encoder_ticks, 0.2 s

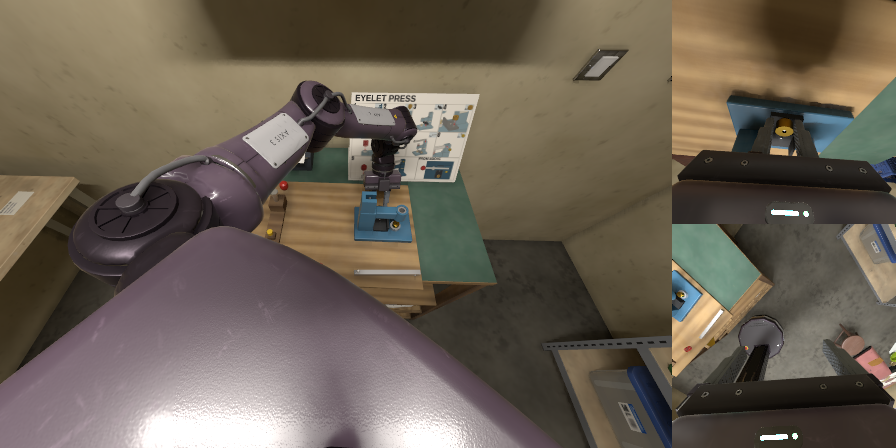R joints -12 138 29 112 -77 47 136, 417 -300 422, 0 0 -100, 0 -100 0, 110. L joints 82 19 -121 40 -72 43 -26, 542 214 53, -32 -29 -90, 66 -75 1, 28. Torso joints 851. Base. Head 40 59. Camera 110 41 686, 39 33 -86, 64 -77 0
1916,3623,2374,3326,1173,2580,3593,110,2976,2269,671,2509,1234,2539,1752,28,851,0,0,2048,2503,2724

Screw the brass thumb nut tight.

1919,3621,2373,3329,1171,2580,3593,110,2976,2316,731,2606,1235,2465,1796,27,851,0,0,2048,2502,2724
